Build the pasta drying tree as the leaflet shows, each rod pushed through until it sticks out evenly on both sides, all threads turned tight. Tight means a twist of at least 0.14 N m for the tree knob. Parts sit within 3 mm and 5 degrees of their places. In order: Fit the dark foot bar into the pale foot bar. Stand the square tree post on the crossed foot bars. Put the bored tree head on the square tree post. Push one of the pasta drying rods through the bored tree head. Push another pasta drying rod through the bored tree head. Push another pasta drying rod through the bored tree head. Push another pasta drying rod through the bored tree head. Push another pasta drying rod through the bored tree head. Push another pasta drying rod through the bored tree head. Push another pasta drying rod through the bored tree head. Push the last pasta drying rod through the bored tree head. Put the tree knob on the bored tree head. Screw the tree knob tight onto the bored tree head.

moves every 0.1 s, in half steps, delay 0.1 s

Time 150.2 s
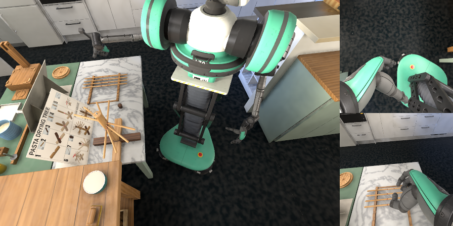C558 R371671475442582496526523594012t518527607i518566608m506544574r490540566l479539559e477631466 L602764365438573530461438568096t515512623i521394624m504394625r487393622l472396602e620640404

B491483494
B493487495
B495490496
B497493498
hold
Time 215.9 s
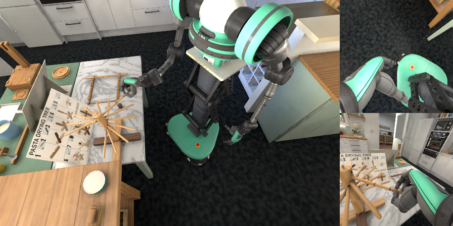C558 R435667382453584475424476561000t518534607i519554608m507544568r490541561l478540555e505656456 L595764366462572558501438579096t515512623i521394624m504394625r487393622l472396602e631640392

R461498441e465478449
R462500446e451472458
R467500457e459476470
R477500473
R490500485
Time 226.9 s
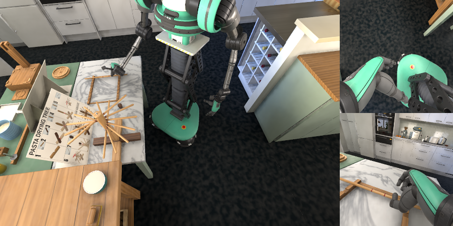C558 R374726492448584516488474596012t518528606i517566608m507544574r490541566l479539559e451654517 L567764425448572545480438576096t515512623i521394624m504394625r487393622l472396602e594640460

hold
hold
hold
R493522504
R484544506
R484550503
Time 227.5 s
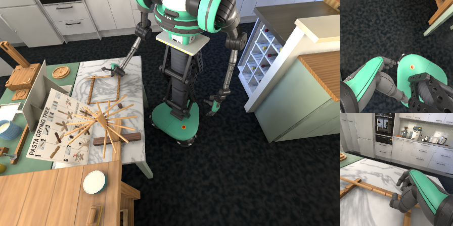C558 R373729493448584516488474596012t518528606i517566608m507544574r490541566l479539559e450654515 L567764425448572545480438576096t515512623i521394624m504394625r487393622l472396602e594640460

R486540499
R490526498
R495514497
R499506498
hold
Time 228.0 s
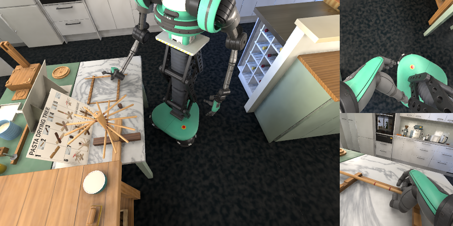C558 R370737493447584516488474596012t518528606i517566608m507544574r490541566l479539559e447654508 L567764425448572545480438576096t515512623i521394624m504394625r487393622l472396602e594640460

hold
Rt500502500i500497500
Rt500505500i501495500
hold
Ri501495500
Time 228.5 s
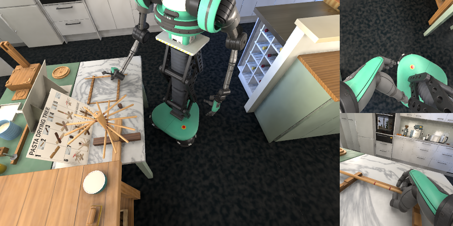C558 R370737493448584516488474596007t518531606i518563608m507544574r490541566l479539559e447654508 L567764425448572545480438576096t515512623i521394624m504394625r487393622l472396602e594640460

Ri500495500
Rt500501500i500495500
Rt500502500i501495500
Rt500503500i501495500
Rt500504501i501495500
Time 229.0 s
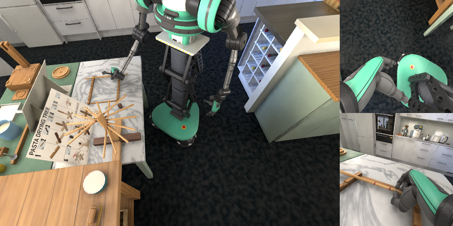C558 R370737493448584516488474596000t518534606i519555608m507544574r490541566l479539559e447654508 L567764425448572545480438576096t515512623i521394624m504394625r487393622l472396602e594640460

Rt500499500i500499499
Rt500501499i500498498m500500498r500500498l500500499
Rt500501498m500500497r500500497l500500498
Rt500503499i500497499m500500497l501500497
R500500500t500503499m500500497r500500497
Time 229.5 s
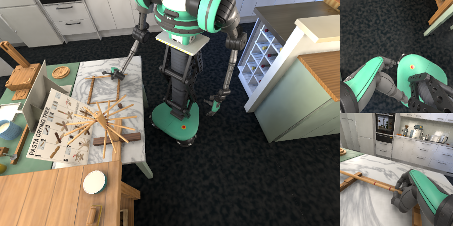C558 R370737493448584516488474596000t518534606i519554608m507544572r491541564l479539558e447654508 L567764425448572545480438576096t515512623i521394624m504394625r487393622l472396602e594640460

Rm500500497l500501498
Rr499501498
hold
R501498502
R507482502
R514462501
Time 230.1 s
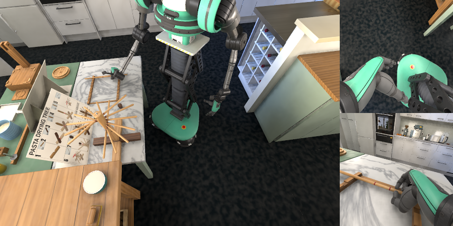C558 R371737493448584516488474596000t518534607i519554609m507544569r490541561l478540556e447655508 L567764425448572545480438576096t515512623i521394624m504394625r487393622l472396602e594640460

R523446493497496500500
R530440483497492500500
R538434465494484500500e524494553
R545432451492478499500
R549430443492474499500
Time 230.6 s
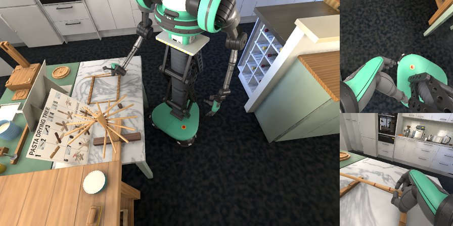C558 R377724489447584511482477596000t517534607i519554609m507544569r490541561l478540556e453654519 L567764425448572545480438576096t515512623i521394624m504394625r487393622l472396602e594640460

R552430438492472499500
R552428435492470499500
R552428435490470498500e506490529
R551428436492470496500e499490524
R549430435492468496500e499492517
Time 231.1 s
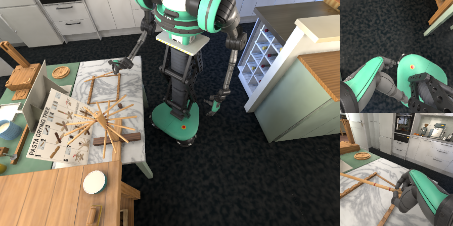C558 R390706472449585491458485590000t517534607i519554609m507544569r490541561l478540556e458652529 L567764425448572545480438576096t515512623i521394624m504394625r487393622l472396602e594640460

R551430433493468498500e498496513
R551430433493468498500e494498505
R552430435492468496500e493500501
R551430436493466495500e490500495
R549430435495466497500e487502488
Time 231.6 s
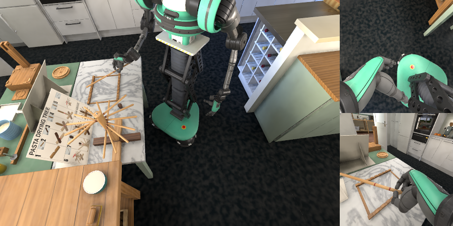C558 R403688454457586472435492575000t517534607i519554609m507544569r490541561l478540556e457651531 L567764425448572545480438576096t515512623i521394624m504394625r487393622l472396602e594640460

R549430435495466497500e486504480
R549432435495466497500e487508475
R549432435495464497500e486510468
R549430435496464498500e490512461
R549432435496464498500e512516453
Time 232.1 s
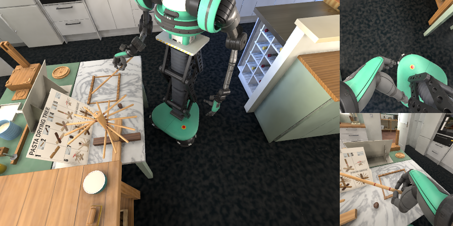C558 R417670436471585457415497552000t517534607i519554609m507544569r490541561l478540556e454653526 L567765425448572545480438576096t515512623i521394624m504394625r487393622l472396602e594640460

R544444437496468498500e518516450
R535460439496472498500e508512454
R523486447496480498500e497506463
R511510457499488498500
R501522470
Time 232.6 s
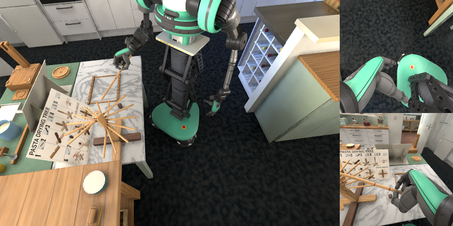C558 R427657420484584448404499528000t517534607i519554609m507544569r490541561l478540556e455656514 L567764425448572545480438576096t515512623i521394624m504394625r487393622l472396602e594640460

R497518481
R499512493
R499504498
hold
hold
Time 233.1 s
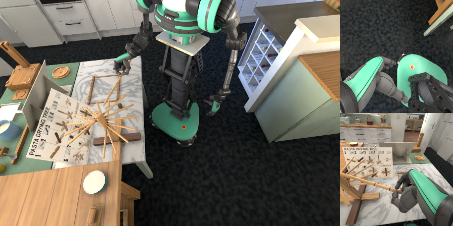C558 R427661415486584448404500527000t517534607i519554609m507544569r490541561l478540556e455656511 L567764425448572545480438576096t515512623i521394624m504394625r487393622l472396602e594640460

R500500500
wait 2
R497504484497498500500
R494508471
R494508471
R498504479
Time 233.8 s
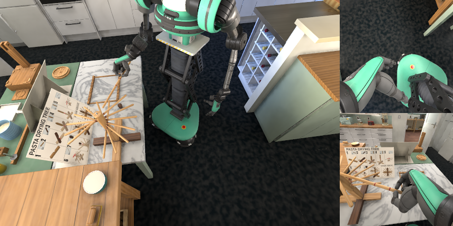C558 R426663412486584447403500526000t517534607i519554609m507544569r490541561l478540556e455656510 L567764425448572545480438576096t515512623i521394624m504394625r487393622l472396602e594640460

R498502488
hold
hold
hold
R500500500
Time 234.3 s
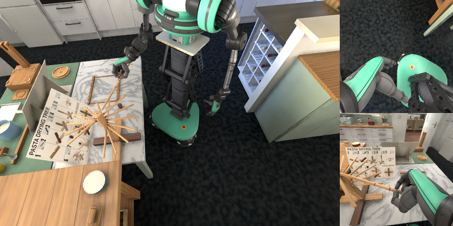C558 R426663410486584447403500526000t517534607i519554609m507544569r490541561l478540556e455657507 L567764425448572545480438576096t515512623i521394624m504394625r487393622l472396602e594640460

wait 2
R498500494
R497500487
R496498483
R496498483
R496500483
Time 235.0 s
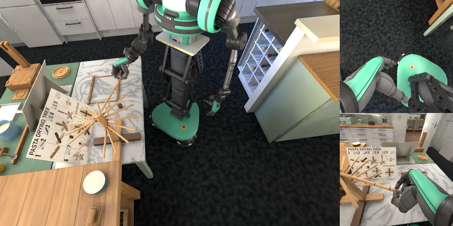C558 R425663407486584447403500526000t517534607i519554609m507544569r490541561l478540556e455657505 L567764425448572545480438576096t515512623i521394624m504394625r487393622l472396602e594640460

R497500484
R497500487
R497498490
R498498494
hold
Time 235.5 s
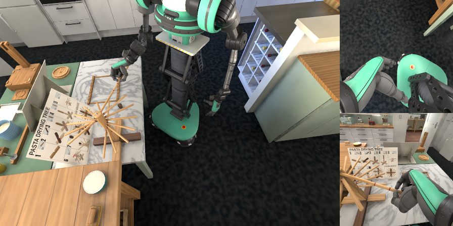C558 R424663404486584447403500526000t517534607i519554609m507544569r490541561l478540556e455657501 L567764425448572545480438576096t515512623i521394624m504394625r487393622l472396602e594640460

hold
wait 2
R497498487
R492496472503500500500e490496467
R489494457507500499500
R487496448509500498500
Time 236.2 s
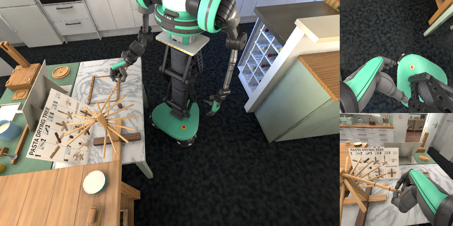C558 R423663401486584447403500526000t517534607i519554609m507544569r490541561l478540556e454657498 L567764425448572545480438576096t515512623i521394624m504394625r487393622l472396602e594640460

R487498441506500498500
R485498436504500499500
R484496435
R484498432502500499500
R484500432e489476441
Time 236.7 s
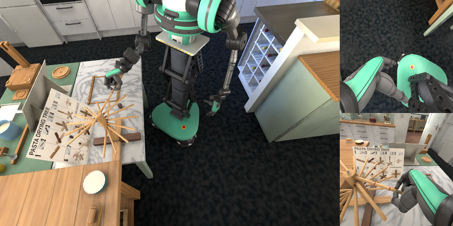C558 R419663386487587452403500526000t517534607i519554609m507544569r490541561l478540556e453653481 L567764425448572545480438576096t515512623i521394624m504394625r487393622l472396602e594640460

R484500435e476472447
R487498448e468472459
R490498464
R496500483
R500502494500498500500
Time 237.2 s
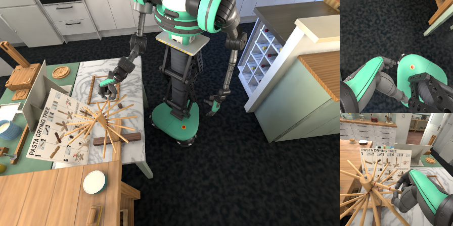C558 R416663371487587453404500526000t518534607i519554609m507544569r490541561l478540556e448647469 L567764425448572545480438576096t515512623i521394624m504394625r487393622l472396602e594640460

R500500500
hold
hold
hold
R495500488
R491500477e485484482
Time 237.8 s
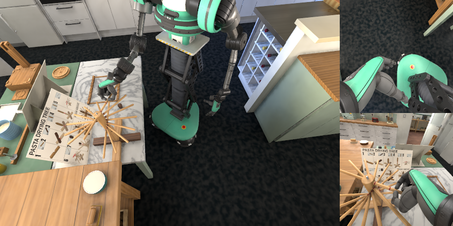C558 R415663371488587453403500525000t518534607i519554609m507544569r490541561l478540556e448647468 L567764425448572545480438576096t515512623i521394624m504394625r487393622l472396602e594640460

R489498465e474476472
R489498462e471470469
R490500461e474470469
R492498465e484474472
R493500477e490482479
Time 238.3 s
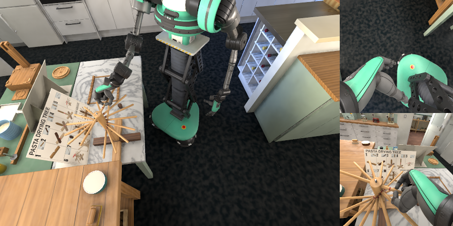C558 R413663362487587453403500526000t517534607i519554609m507544569r490541561l478540556e442641462 L567764425448572545480438576096t515512623i521394624m504394625r487393622l472396602e594640460

R497498484e491486486
R498498491e489488493
Re489492499
R500502500
hold
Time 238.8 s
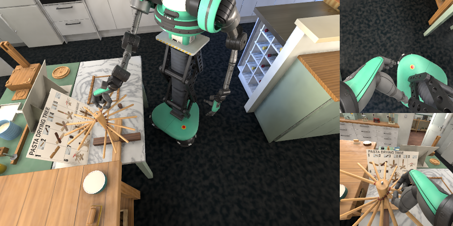C558 R412663358487587453403500526000t517534607i519554609m507544569r490541561l478540556e440637458 L567764425448572545480438576096t515512623i521394624m504394625r487393622l472396602e594640460

hold
R500500500
hold
hold
Rt500501499i501498499
Rt501500500i500499500
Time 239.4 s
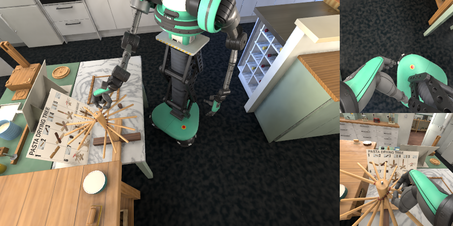C558 R412664358487587453403500526000t517534607i519554609m507544569r490541561l478540556e440637459 L567764425448572545480438576096t515512623i521394624m504394625r487393622l472396602e594640460

Rt500499500i500501500
Rt500498500i500502500
Rt500497500i500503500
Rt500495500i499507500m500500501r500500501l500500501
Rt499494500i498510499m500500503r500500502l500500502
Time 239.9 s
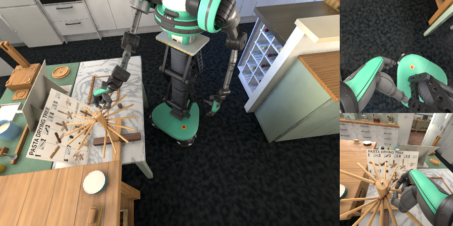C558 R412664358487587453403500526003t518532607i519556609m507544569r490541561l478540556e440637459 L567764425448572545480438576096t515512623i521394624m504394625r487393622l472396602e594640460

Rt500497500i499508499m500500504
Rt499500500m499500504r500500502l500500502
Rt500501500i500501500r500500502
Rt500501500
Rm500500501r500500502
Rr500499501l501499501
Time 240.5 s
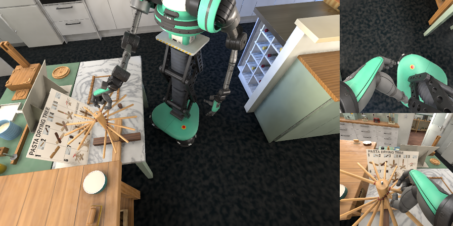C558 R412664358487587453403500526011t517528607i518566608m506543574r490541565l478540558e440637459 L567764425448572545480438576096t515512623i521394624m504394625r487393622l472396602e594640460

Rr500499501
hold
R501492504
R503476513
R504464520
R507460523
R504466520
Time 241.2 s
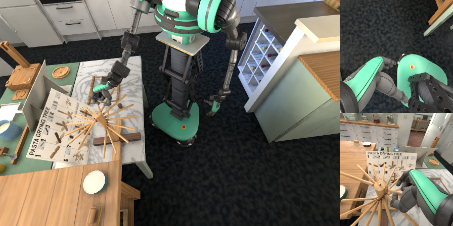C558 R412658361488587453403500525011t517529607i518566608m506543574r490540566l479539559e439637460 L567764425448572545480438576096t515512623i521394624m504394625r487393622l472396602e594640460

R503474513
R501486507
hold
hold
hold
R501498502t500500501i500501502m500500501
